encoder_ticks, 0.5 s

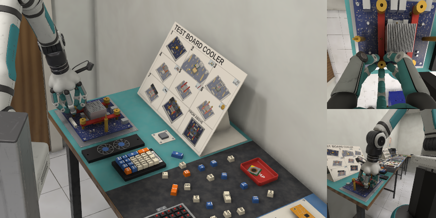R joints 5 33 109 -21 35 -146, 576 -92 53, 5 -21 -98, -93 35 -13, 27, tips 0 -22 147, 21 -7 147, 13 18 147, -13 18 146, -20 -7 146. Torso joints 708. Base. Camera -953 -409 1085, 83 1 -56, 3 -100 4
2101,2429,3291,1814,2445,382,27,0,-22,147,21,-7,147,13,18,147,-13,18,146,-20,-7,146,708,0,0,2048

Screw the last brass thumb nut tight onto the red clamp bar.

2102,2434,3288,1812,2445,389,4,0,-16,147,12,-4,147,10,13,146,-11,14,147,-12,-4,147,708,0,0,2048
